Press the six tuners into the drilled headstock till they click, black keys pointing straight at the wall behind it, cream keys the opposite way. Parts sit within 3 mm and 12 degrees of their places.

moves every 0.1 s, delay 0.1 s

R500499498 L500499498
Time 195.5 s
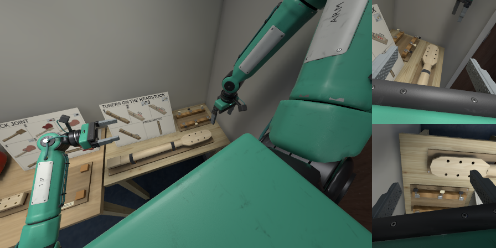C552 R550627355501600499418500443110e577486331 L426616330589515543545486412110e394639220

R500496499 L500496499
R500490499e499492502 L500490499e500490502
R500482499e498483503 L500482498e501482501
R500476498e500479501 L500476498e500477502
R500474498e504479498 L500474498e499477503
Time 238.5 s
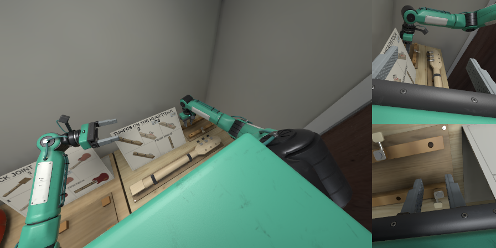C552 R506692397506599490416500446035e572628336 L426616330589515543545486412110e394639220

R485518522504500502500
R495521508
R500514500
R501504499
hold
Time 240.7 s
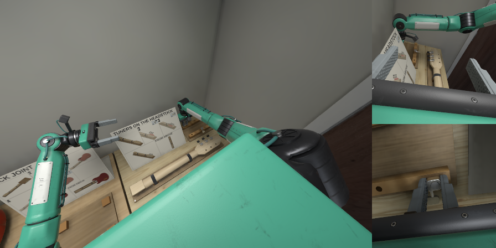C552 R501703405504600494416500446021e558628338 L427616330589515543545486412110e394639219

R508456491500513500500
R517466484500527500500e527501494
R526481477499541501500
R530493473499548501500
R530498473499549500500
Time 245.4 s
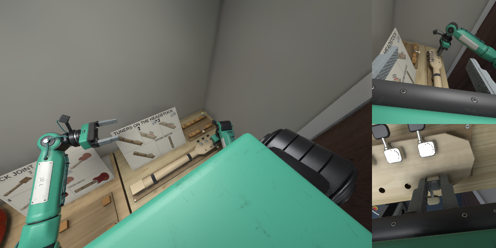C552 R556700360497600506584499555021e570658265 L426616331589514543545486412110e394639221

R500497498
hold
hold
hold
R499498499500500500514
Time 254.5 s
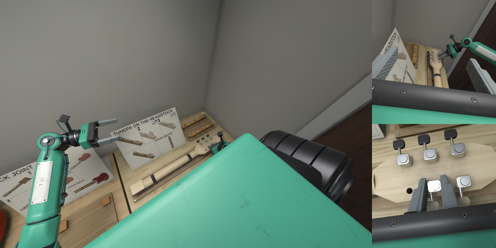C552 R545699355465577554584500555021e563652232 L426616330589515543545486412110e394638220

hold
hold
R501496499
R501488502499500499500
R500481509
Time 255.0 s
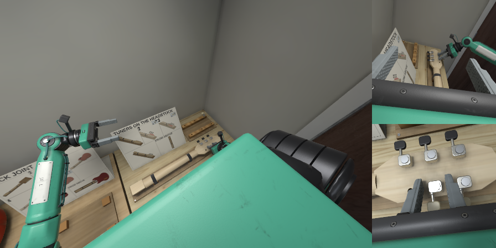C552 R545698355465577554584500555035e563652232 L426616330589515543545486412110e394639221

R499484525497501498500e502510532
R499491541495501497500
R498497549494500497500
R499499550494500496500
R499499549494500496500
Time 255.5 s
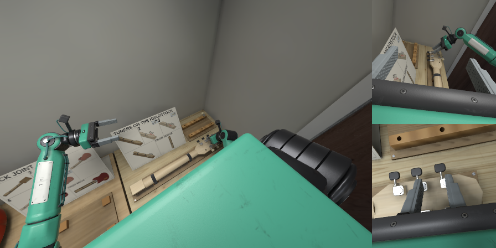C552 R544692371469582548584500554035e563657252 L426616330589515543545486412110e394639221

R498498549494500496500e500500563
R498498549494500496500
R498498549494500496500
R498499548494500496500
R498499549494500496500
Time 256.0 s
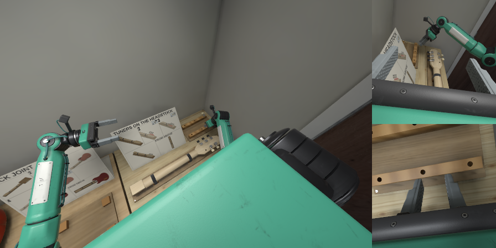C552 R543692399475589538584500554035e561657285 L426616330589515543545486412110e394639220

R498498549494500496500e495480560
R498498548495500496500e495475559
R498503546495500497500
R498508542495500497500
R498516527
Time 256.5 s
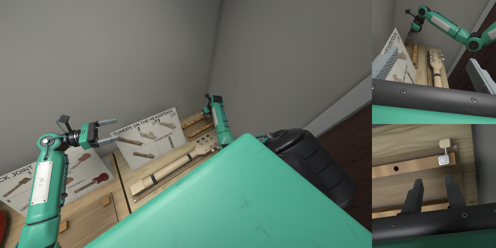C552 R542693425482594527584500554035e557645317 L426616330589515543545486412110e394639220

R499520510499500499500
R500514500
hold
hold
R499499498
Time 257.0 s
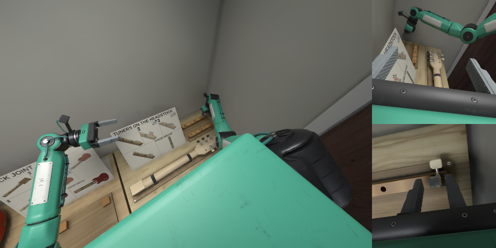C552 R542700433484596524584500554035e555639327 L426616330589515543545486412110e394639219

hold
hold
hold
R499498498
hold
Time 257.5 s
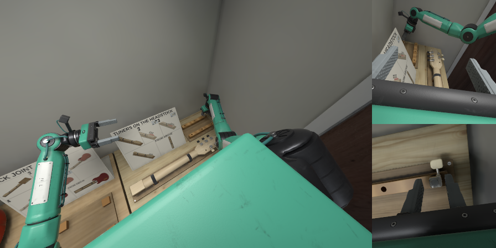C552 R542700433484596524584500554035e555639326 L426616330589515543545486412110e394639219

hold
hold
R501505499
R502512499501500500500
R501512499
R500507499
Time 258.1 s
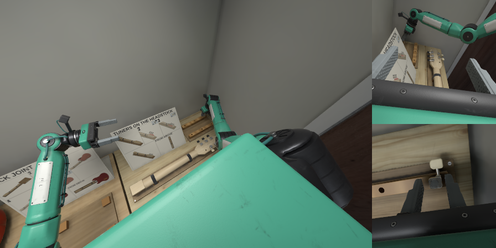C552 R542703433484596525584500554035e555639327 L426616330589515543545486412110e394639220

R500502499
hold
hold
R500499498500500499465
hold
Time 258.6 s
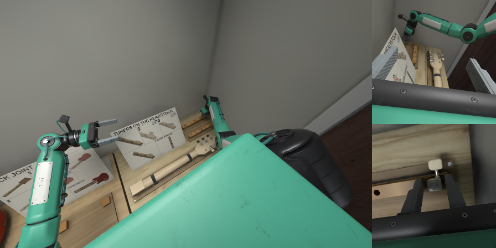C552 R542705433484595525584500554035e555639327 L426616330589515543545486412110e394639220

hold
hold
R500498499
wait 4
R501498498
hold
hold
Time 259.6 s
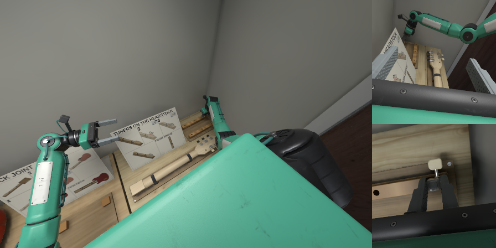C552 R542705433485596525584499554021e555639327 L426616330589515543545486412110e394639219

hold
R500486499
R500472498
R500460493500494501500
R499456485500486501500e513504494
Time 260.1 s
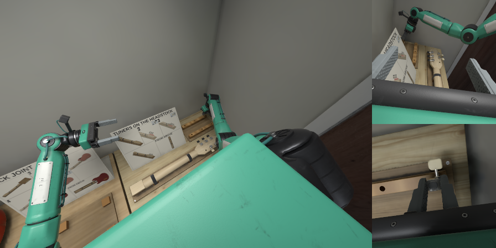C552 R542698433484596525583499555021e555639326 L426616330589515543545486412110e394639219

R498467471500472500500
R497483459500458500500
R497494453500452500500
R497498452499451500500
R496500451499451500500
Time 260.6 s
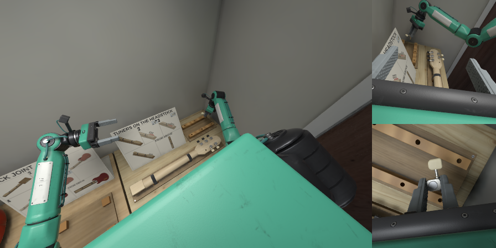C552 R541686414473596511532498595021e567644317 L426616330589515543545486412110e394639220

R496500451499451501500e530499490
R497499451499451501500
R498499451499451500500
R498499451500451500500
R497499451500450501500e532488497
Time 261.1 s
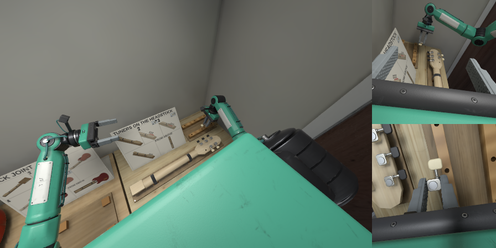C552 R539686389476596484444499583021e583644310 L426616330589515543545486412110e394639220

R497499452500450500500e542476505
R499499452499451500500e541473509
R499499452499452500500e534473510
R499500451499451500500e528475510
R499500451500451501500e521480508
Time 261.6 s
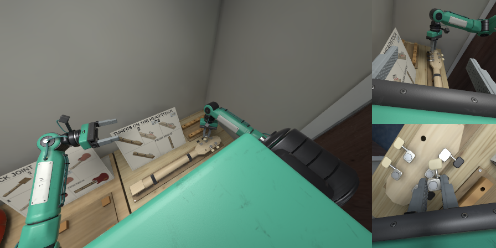C552 R538686363498596472400500505021e602633311 L426616330589515543545486412110e393639220

R499502454500454501500
R499509467499467500500
R500515481499481500500
R500511491500491500500
R500504497
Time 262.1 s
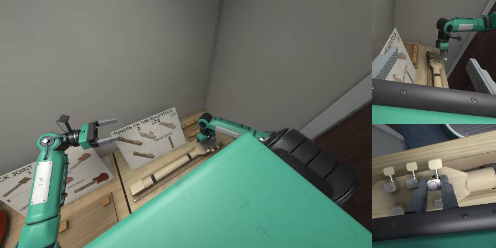C552 R538691346514596474415498447021e610627313 L426616330589515543545486412110e394638220

hold
hold
hold
R500501499
R501503499
R501504499
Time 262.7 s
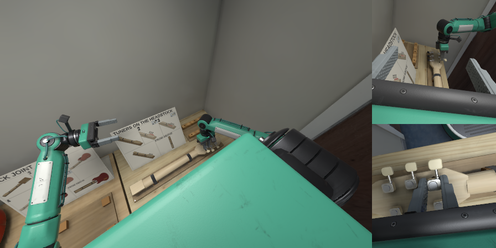C552 R538692346515596475416499446021e609627313 L426616330589515543545486412110e394638220

R500504498
R500504498
R500504499
R500505499
R500505499
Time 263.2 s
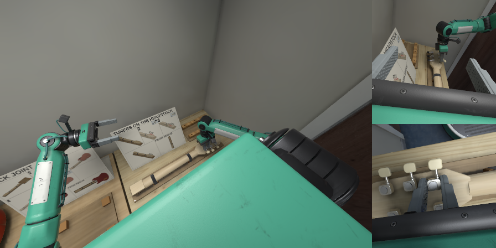C552 R538695346515596475416499446021e609628312 L426616330589515543545486412110e393638220

R500504499
R500504499
R500504498
R500504498
R500505499
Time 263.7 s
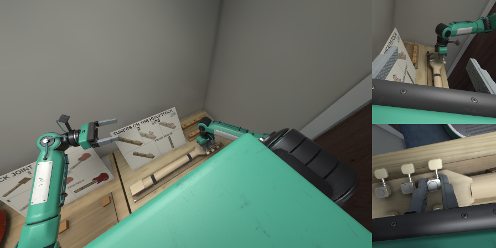C552 R538698346515596475416499446021e608629312 L426616330589515543545486412110e393639220

R500504499
R499502499
hold
hold
R500504499
R500507499500500500500
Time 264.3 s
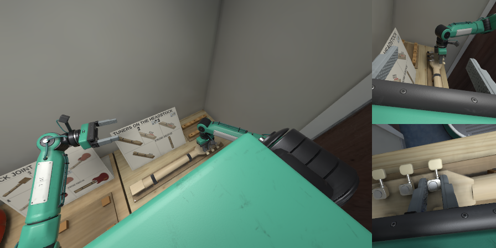C552 R538699346515596475416499446021e608629312 L426616330589515543545486412110e393639220

R500508499
hold
R500502499
R500498499
R500496499
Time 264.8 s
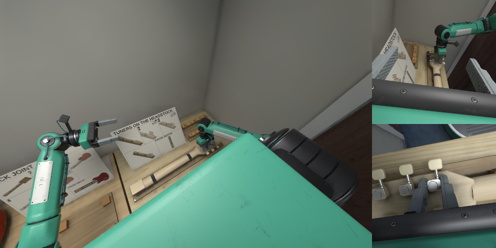C552 R538699346516595475416499446021e607630312 L426616330589515543545486412110e393638221

hold
hold
hold
R500498499500500501514
R500499499
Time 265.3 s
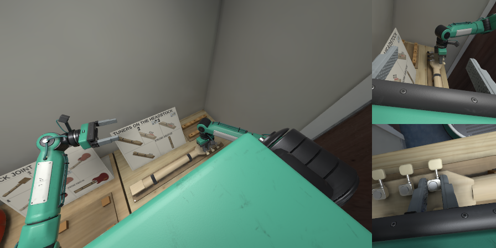C552 R538699345515595475416499446021e608629311 L426616330589515543545486412110e394638220

R500498499
R500496499
R500488499501500500500
R501480498502500501525
R502477495507500504500
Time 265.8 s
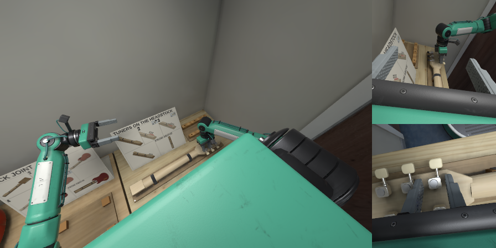C552 R538696346514596475416499446045e608628312 L426616330589515543545486412110e394638220

R502479491511500506500
R502483490513500508500
R502487491514500509500
R502488491514500509500
R502488491514500508500
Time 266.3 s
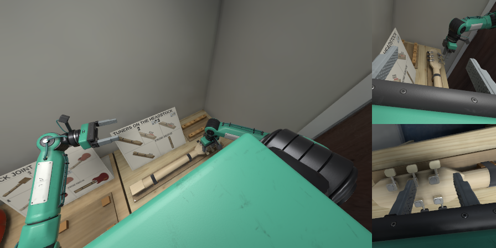C552 R539687342501600497416499446060e621620306 L426616330589515543545486412110e393639220

R502488491514500508500
R502488490514500509500
R503488490514500509500
R503489491514500508500
R502490492512500507500
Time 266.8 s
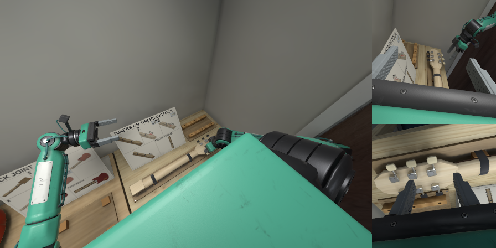C552 R540680338485596523416500446060e633610295 L426616330589515543545486412110e393638220

R501492493509500506500
R500495496505500503500
R500498498
hold
hold
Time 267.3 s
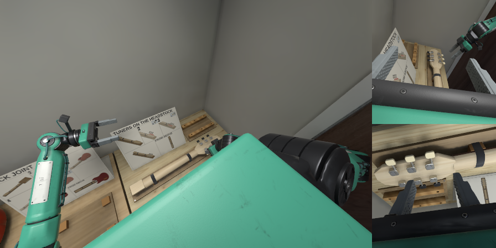C552 R541678336478592533416500446060e638607287 L426616330589515543545486412110e393638221

hold
hold
R500500498
hold
hold
hold
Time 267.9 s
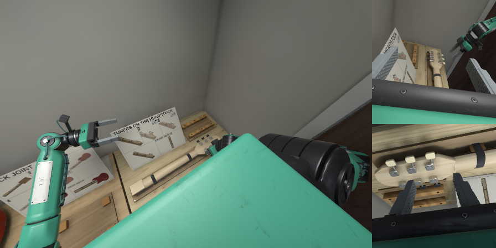C552 R541678336479592533416500446060e638607287 L426616330589515543545486412110e393638220

hold
hold
hold
hold
hold
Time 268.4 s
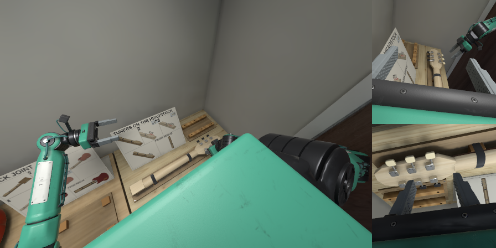C552 R541678336479592533416500446060e638607287 L426616330589515543545486412110e393638220

hold
hold
hold
hold
hold
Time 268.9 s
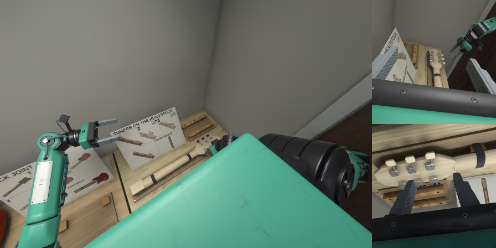C552 R541678336479592533416500446060e638607287 L426616330589515543545486412110e393638220

done
